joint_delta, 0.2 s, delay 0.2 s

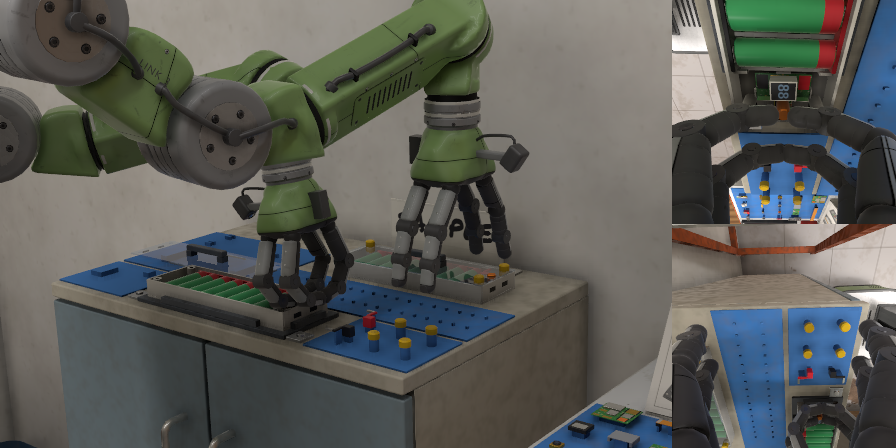R joints 14 -15 55 70 125 142 -68, 459 -291 90, 0 1 -100, -100 1 0, 126, tips 18 -75 147, 18 73 147, -18 73 147, -18 -73 147. L joints -42 4 24 74 148 117 3, 403 -132 24, 0 -17 -99, 100 -1 1, 6, tips 18 10 129, 18 -12 130, -18 -5 130, -18 6 129. Torso joints 808. Base. Camera -505 -939 427, 74 63 -24, 64 -77 -4

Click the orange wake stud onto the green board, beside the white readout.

R495499484520504502565484t500512500i500488500m500489500r500512500 L501494505506499508495497t500501500i500500501m500499500r500501500 B500500500
